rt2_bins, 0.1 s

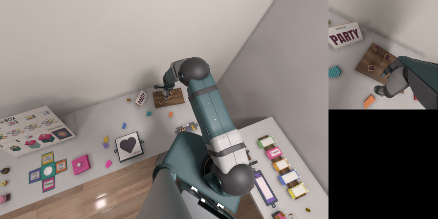R 363 409 96, -51 -27 -82, 71 40 -58, 17, tips 15 24 124, 16 69 125, 7 44 74. Base. Head 31 69. Camera -12 202 984, 31 18 -93, 51 -86 0

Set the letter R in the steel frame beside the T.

0 133 141 128 133 119 165 209 128 128 128 128 128 128 128 128 128 128 128 128 128 128
